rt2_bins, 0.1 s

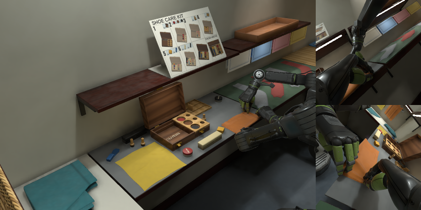R 529 -150 16, 1 3 -100, -1 100 3, 0, tips 15 37 125, 23 49 125, 4 47 125, -10 43 56, -22 42 51. L 442 -164 11, 64 -30 -71, -64 30 -71, 0, tips 14 -40 125, 24 -53 126, 6 -54 127, -10 -40 66, -21 -39 60. Base. Camera -309 1176 913, 69 -54 -48, -64 -77 -6

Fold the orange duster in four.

0 128 128 128 128 128 128 255 128 128 128 128 128 128 128 128 128 128 128 128 128 128 128 128 128 128 128 128 128 255 128 128 128 128 129 128 128 129 128 128 128 128 128 128 128 128 128 128
